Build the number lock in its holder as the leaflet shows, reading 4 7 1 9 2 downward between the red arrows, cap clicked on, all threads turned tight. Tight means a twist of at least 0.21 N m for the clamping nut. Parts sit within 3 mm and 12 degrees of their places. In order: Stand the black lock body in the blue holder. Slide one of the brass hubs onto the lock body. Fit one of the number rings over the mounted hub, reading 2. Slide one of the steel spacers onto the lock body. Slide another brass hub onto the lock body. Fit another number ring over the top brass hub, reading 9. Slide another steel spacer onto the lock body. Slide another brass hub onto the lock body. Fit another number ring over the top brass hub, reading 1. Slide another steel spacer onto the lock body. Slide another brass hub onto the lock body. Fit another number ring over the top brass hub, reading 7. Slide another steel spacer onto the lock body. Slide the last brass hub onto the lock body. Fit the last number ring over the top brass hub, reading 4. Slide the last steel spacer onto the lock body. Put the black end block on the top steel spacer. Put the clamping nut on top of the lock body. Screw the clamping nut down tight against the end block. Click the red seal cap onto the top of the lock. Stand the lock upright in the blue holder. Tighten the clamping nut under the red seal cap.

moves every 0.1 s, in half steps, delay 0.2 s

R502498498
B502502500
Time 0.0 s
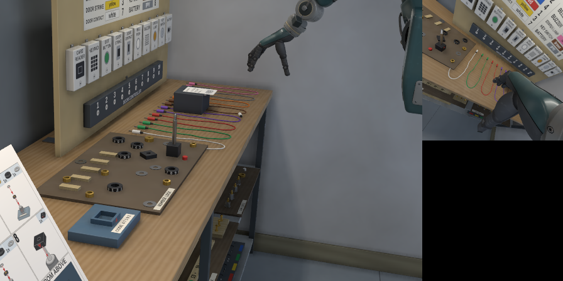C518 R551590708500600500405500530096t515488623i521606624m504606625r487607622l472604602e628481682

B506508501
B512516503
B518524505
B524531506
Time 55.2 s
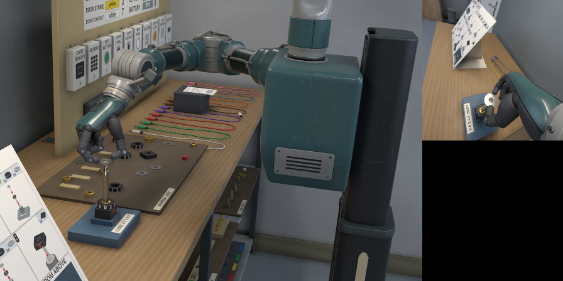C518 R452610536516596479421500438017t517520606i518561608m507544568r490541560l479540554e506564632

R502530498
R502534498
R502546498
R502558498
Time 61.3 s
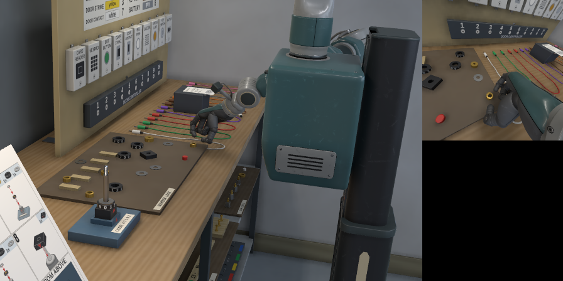C518 R501640672466591478445500584021t516522606i517572608m506544574r491540566l479539559e598557634

R484512503502502500500
R482520505
R484526503
R490522500
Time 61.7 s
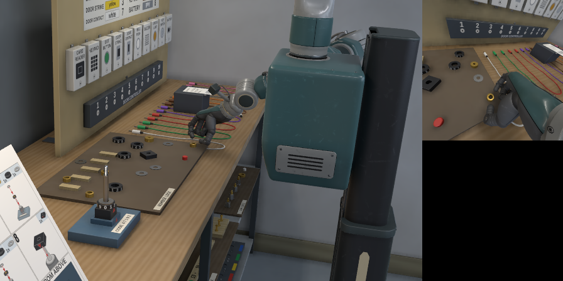C518 R499642673466592479446500584021t516522606i517572608m506544574r491540566l479539559e596558635

R496514498
R500506498
hold
hold
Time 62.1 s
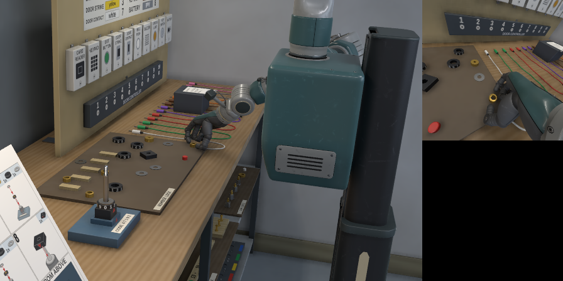C518 R497646673466592479446500584021t517522606i517572608m506544574r491540566l479539559e593560637

hold
Rt500502500i500497500
Rt500505500i500495500
Ri500495500
Rt500503500i500495500
Rt500502500i500495500
Ri500495500
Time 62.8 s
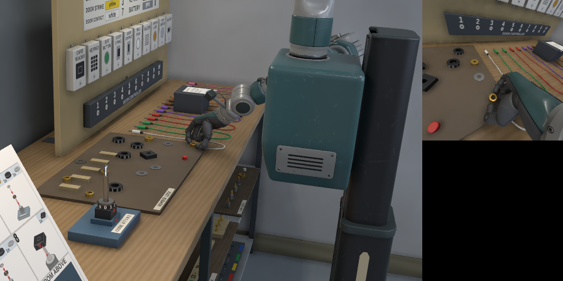C518 R497646673466592479446500584015t517526606i517568608m506544574r491540566l479539559e593560637

Rt500502500i500495500
Rt500503500i501495500
R500500496t500504501i501495500
Rt500501500i500499499
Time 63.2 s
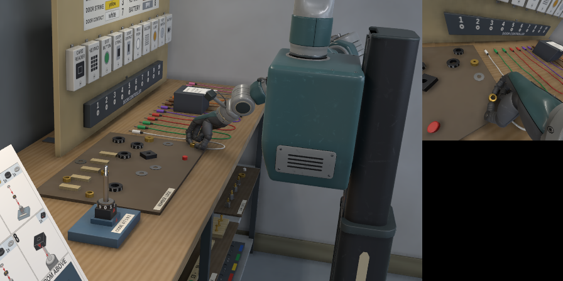C518 R497646673466592479446500584009t517528606i518561608m507544574r491540566l479539559e593560637

Rt500502499i500497498m500500499r500500499l500500499
Rt501504497i501495496m500500497r500500497l500500497
R500498498t500504498i501495497
R498486498t500501499i501496498m500500497r500500497l501500497e504500498
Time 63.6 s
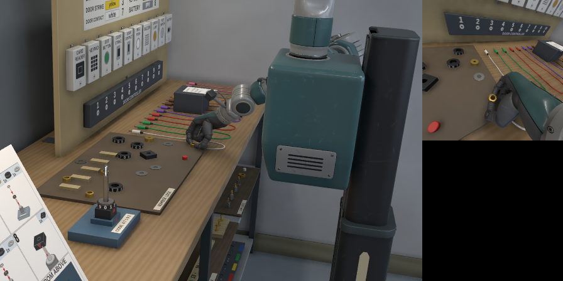C518 R497646673466592479446500584008t518529606i518560608m507544574r491540565l479539559e593560637

R498470494t499500499i500497498m500500497r500500497
R495454482500492502500m500500497l500501498
R489446466500482502500m500500497r499501498
R484452451502472500500e504476496
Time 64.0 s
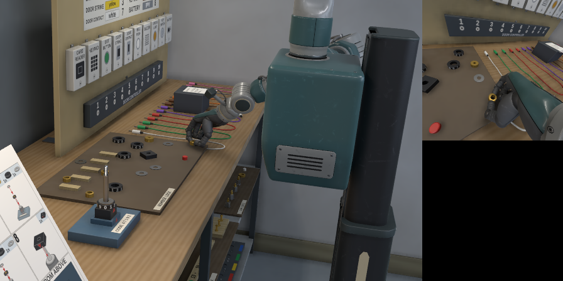C518 R497644673466592479446500584007t518530606i518561608m507544570r491540561l479539555e595560636

R480462439502464500500e502486498
R478468435500462500500i501496499r500501499e498496500
R476468435500462500500i501497499e502504500
R478470431502460500500t500502500i501496499m500500499l500500499
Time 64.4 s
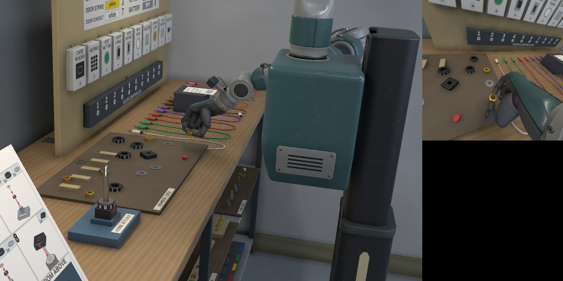C518 R494634664470592473432500573007t518530606i518561607m507544567r490541560l479540554e596556635

R476466431502460500500t500501500i500497499
R478468431500460500500
R476468433500460500500
R476470431500460500500t500501499
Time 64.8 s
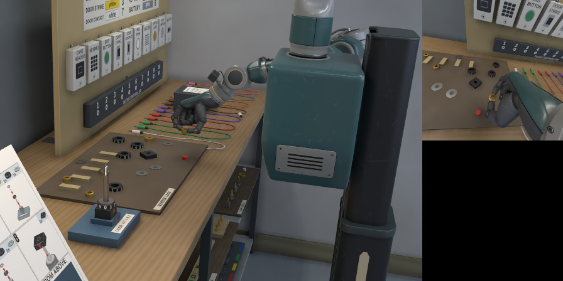C518 R490628650479592466414500551007t518530606i518561608m507544566r490541559l478540553e596557635

R478472431502462500500
R478474431502462500500
R478474431500460500500m500500501l501500501
R476476429500460500500
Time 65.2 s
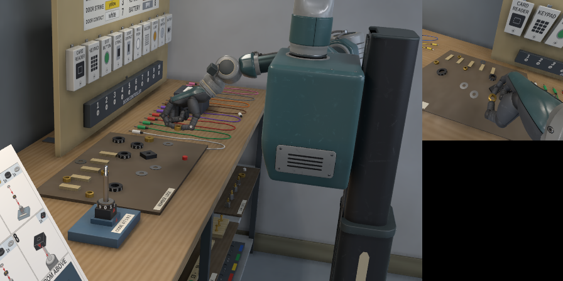C518 R486622637490592461403500525007t518530606i518561608m507544566r490541559l478540553e593559637

R476478429500462500500
R476480429500462500500
R478482429500460500500
R478484427500460500500
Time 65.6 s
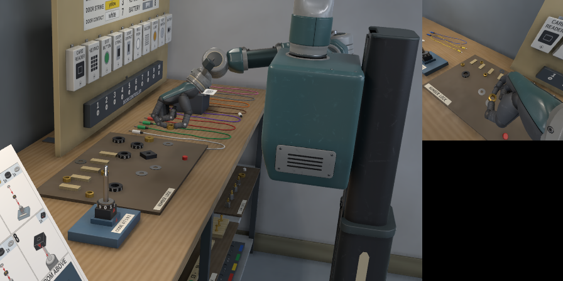C518 R481617621503592460400500494007t518530606i518561608m507544567r490542559l479540554e583560642

R478484427500462500500
R478486427500462500500
R478488427500462500500
R478488425500460500500
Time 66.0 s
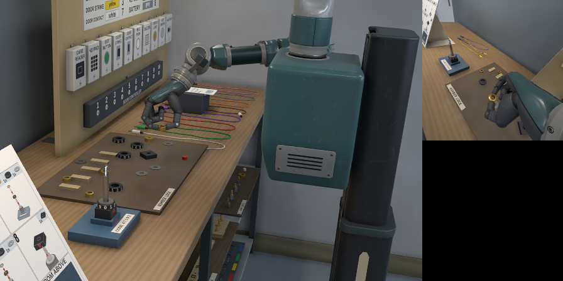C518 R477614608513591462405500469007t518530606i518561608m507544567r490542559l479540554e574561644

R478490425500460500500
R478490425500462500500
R478490425500462502500
R478490425500462502500e412496495
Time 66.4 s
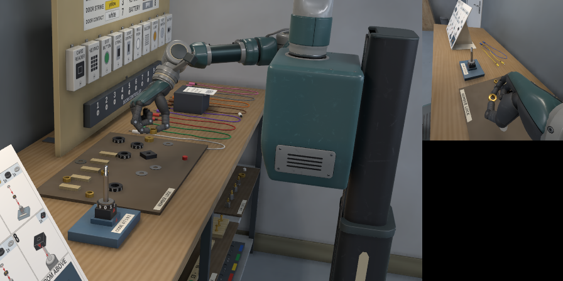C518 R472612594523591467418500443007t518530606i518561608m507544567r490542559l479540554e558561647

R478490425500462500500e406492491
R478490425502462500500
R478490425502462500500
R478490425500462502500
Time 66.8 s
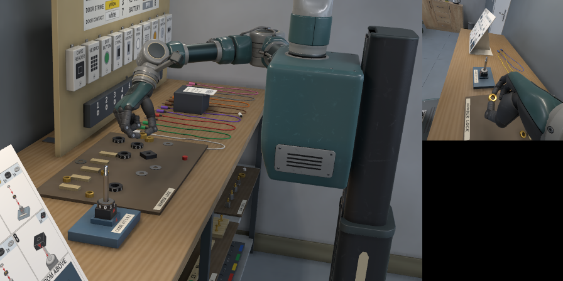C518 R468610579531591474436500423007t518530606i518561608m507544567r490542559l479540554e540561645

R478490425500460502500
R480492423500460500500e405498459
R480492423500462500500e407496453
R480494425500462500500e412498447
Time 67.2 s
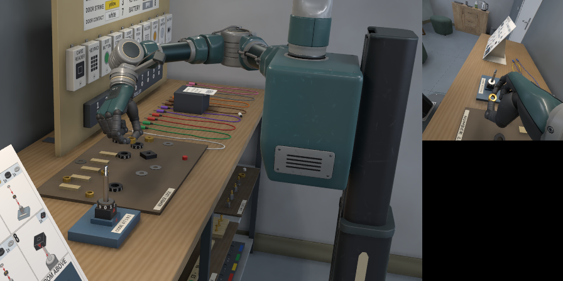C518 R462608563538591485464500407007t518530606i518561608m507544567r490542559l479540554e515561637

R480498427502462502500i501496498m500500499l500500499e414502439
R480504427502462502500i501497498e418504433
R482508427500462502500i501496498r500501499e422504429
R484510439500468500500t500502498m500501498l500501499e436508434
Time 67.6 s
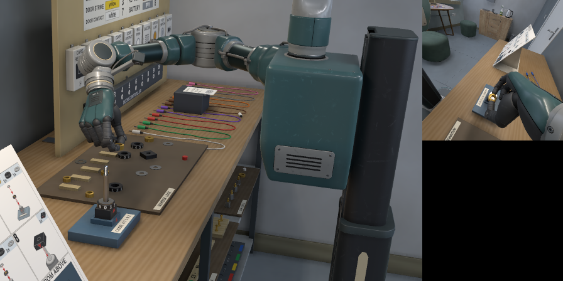C518 R458607550540591495488500401007t518530606i518561608m507544567r490542559l479540554e501560628

R489510454500476500500t500503498i501495498r500501498
R495506474500488502500t500504498m500501498l500501498
R500502490500496502500t499501499i500496498
Rt499500499i500497498m500500501l501500500
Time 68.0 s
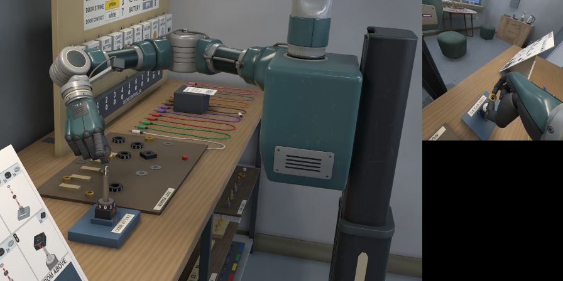C518 R454609538541591504511499401007t518530606i518561608m507545565r490542558l478541553e488562615

Rr500499501l501499502
R500500498m500499502r500499502
R500512498
R502526498502498500500
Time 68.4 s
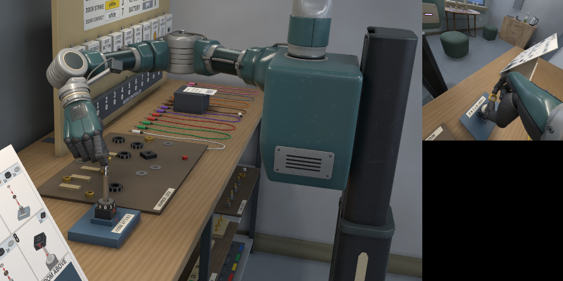C518 R454609537540592505513499401008t517530606i518561608m507545565r490542557l479541552e487562614

R502532498
R502528498
R502522500
R502516500
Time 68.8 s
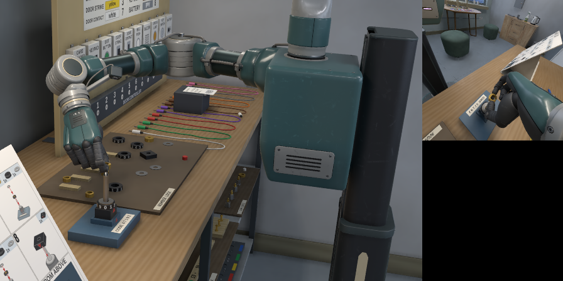C518 R454614537540591506514500401007t517530606i518561608m507544566r490542559l479541553e487564614

R502510498
hold
hold
hold
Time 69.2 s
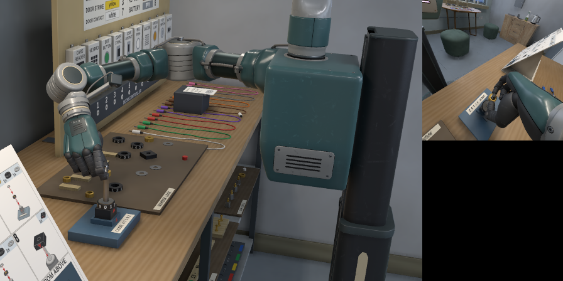C518 R454617537540591506514500401007t517530606i518561608m507544566r490542559l479541553e487566614

R500510498
R500526498e500510498
R502542498e498514496
R502550498
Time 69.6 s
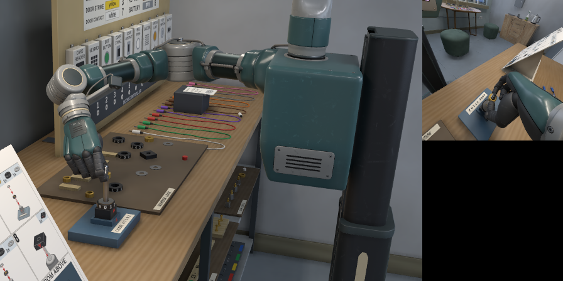C518 R454619537540591506514500401007t517530606i518561608m507544566r490542559l479541553e487567614

R502546498
R502534498
R502522498
R502516498
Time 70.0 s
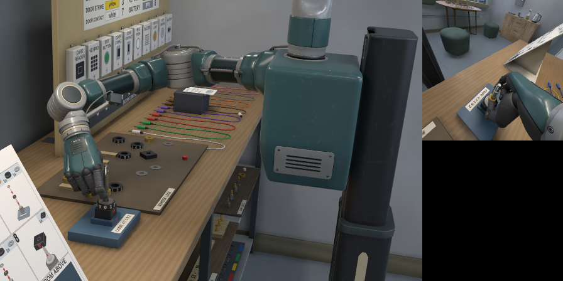C518 R455628537540591506514500401007t517530606i518561608m507544566r490542559l479541553e487570613

R500508498
hold
hold
hold
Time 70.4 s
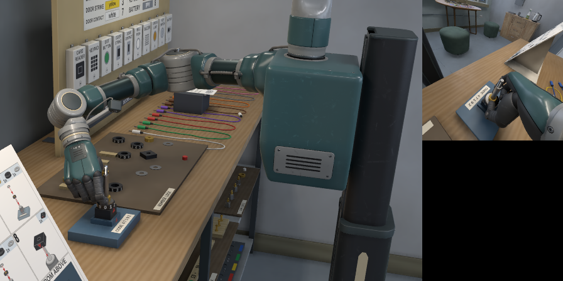C518 R455631537540591506514500401007t517530606i518561608m507544566r490542559l479541553e487573612

Ri500499500
Rt501500500i500499500
Rt500499500i500501500
Rt500498500i500502500
Rt499497500i500502499
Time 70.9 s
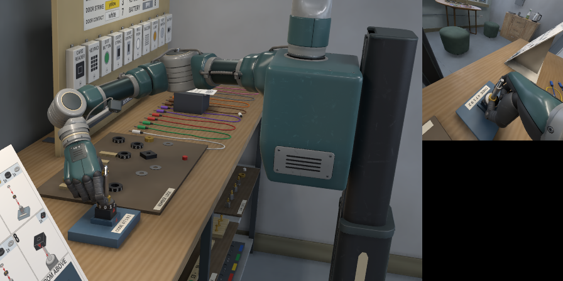C518 R455631537540591506514500401008t517530606i518561608m507544566r490542559l479541553e487573612

Rt499497500i499503500
Rt499492501i499509500m500500503r500500502l500500502
Rt498489503i498514500m500500505r500499505l500498503
Rt499491501m500500506
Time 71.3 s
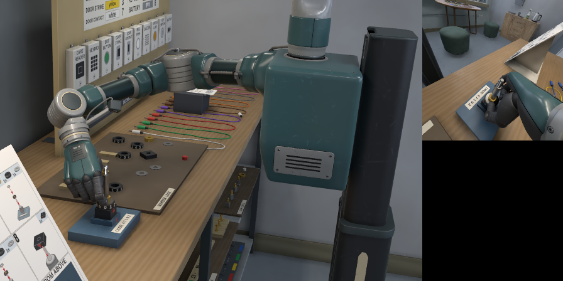C518 R455631537540591506514500401012t517527606i518564607m507544566r490542559l479541553e487573613

Rm500500505r500499504l501499503
Ri500502500
Rr500500502
R502496498l500500501
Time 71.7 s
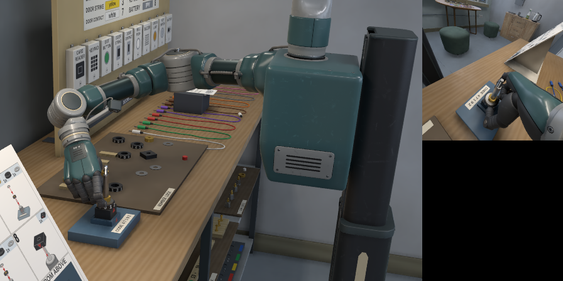C518 R455631537540591506514500401029t516516607i516577608m507544573r490540564l479539557e487573613

R502494498l500500501
R502480498500504500500l500500501
R502460498500512500500
R500440498500522500500e515468524
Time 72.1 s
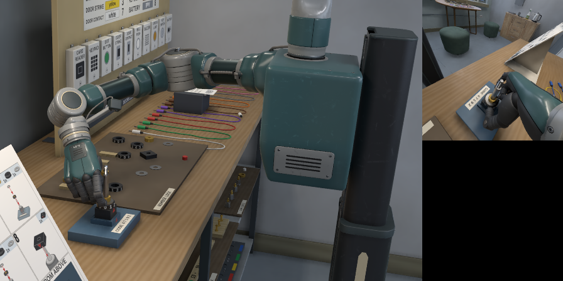C518 R455630537540591506514500401030t516516607i516578608m507544574r490540566l479539559e487572613

R502430500500532500500e525460535
R502428502498536498500e527462535
R502432506498538498500
R500446514500538500500
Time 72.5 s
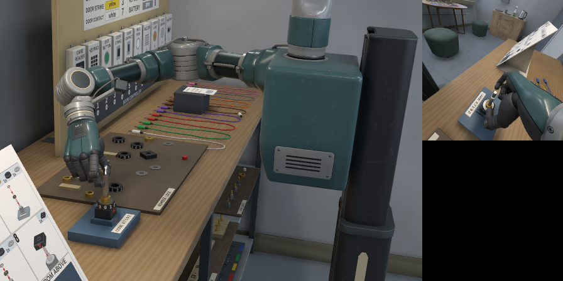C518 R454618537540592499496500400030t516516607i516578608m507544574r490540566l479539559e490566617

R499460528500538500500
R499480546498538500500
R496494562498538500500
R496504570500538498500e568496548
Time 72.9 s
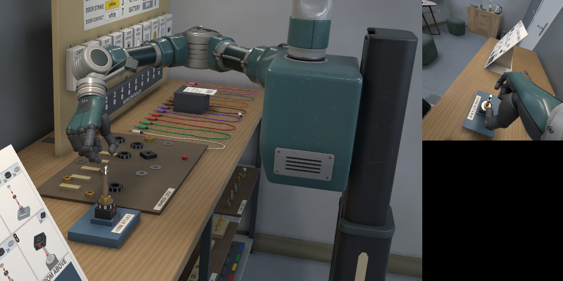C518 R454608541538591487469500405030t516516607i516578608m507544574r490540566l479539559e498560626

R496508572500538498500e565494540
R496510572500538500500
R498510572500540500500
R498508572500540500500
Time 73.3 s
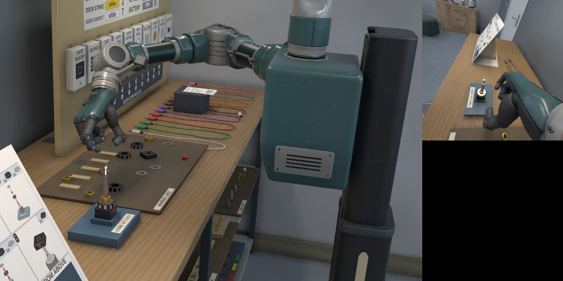C518 R452609558533591476441500419030t516516607i516578608m507544574r490540566l479539559e515559637

R496510572500538500500
R496510572500538500500
R496510572500538500500
R498508574500538500500e560498514
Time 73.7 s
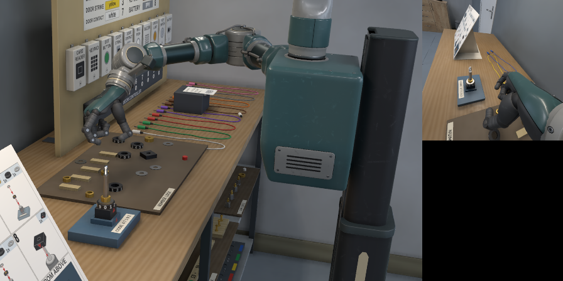C518 R451611571526591468423500436030t516516607i516578608m507544574r490540566l479539559e526560642

R498508572500538500500e556496510
R498508572500538500500e554498510
R498510572500538500500e550502508
R496508572500538500500
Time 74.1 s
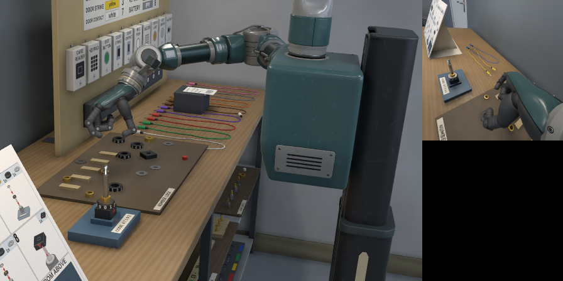C518 R450614588515591462407500463030t516516607i516578608m507544574r490540566l479539559e541560646

R496510570500538500500
R498512570500540500500
R498512570502540500500
R498514570500538500500
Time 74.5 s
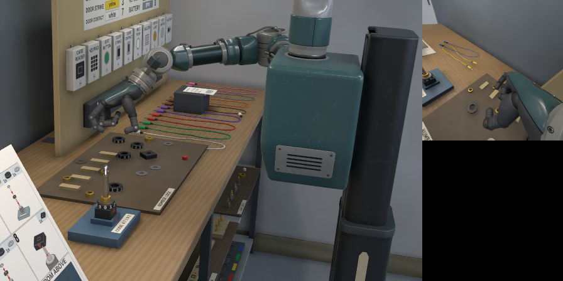C518 R449616601505591459401500487030t516516607i516578608m507544574r490540566l479539559e548560646

R498516570500538500500
R498518568500538500500
R498518566500538500500
R498520566500538500500
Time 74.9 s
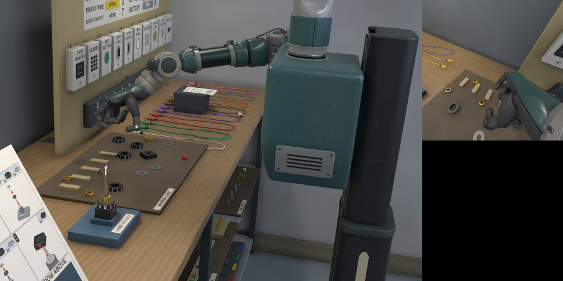C518 R447620618492591460402500519030t516516607i516578608m507544574r490540566l479539559e556561647

R498522568500538500500
R498522566500538500500
R498522566500540500500
R496524564500540498500
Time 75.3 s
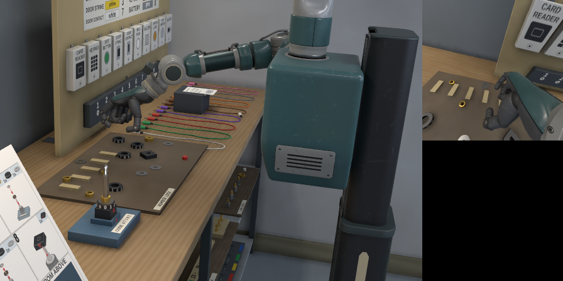C518 R446624631483591463409500542030t516516607i516578608m507544574r490540566l479539559e558562647

R496526564500538498500
R496526564500538500500
R498528566500538500500
R498528564500538500500
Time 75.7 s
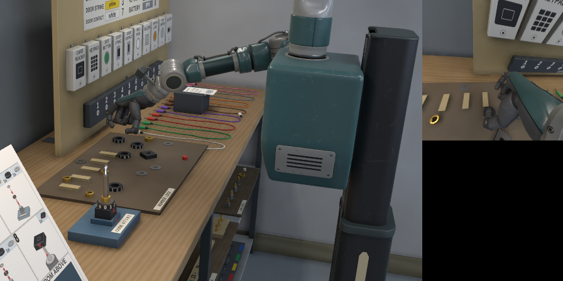C518 R445629646474591469424500565030t516516607i516578608m507544574r490540566l479539559e557562647

R498530564500540500500e476502501
R498528564500540500500e470500501
R496526566500540500500
R496524558500536498500
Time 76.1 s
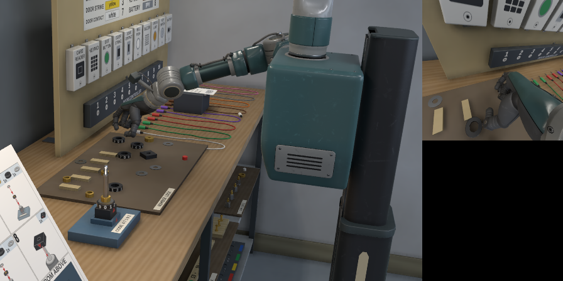C518 R444636662465591479449500586030t516516607i516578608m507544574r490540566l479539559e552563647

R499522546500528498500
R499512528500518500500
R502504512
hold
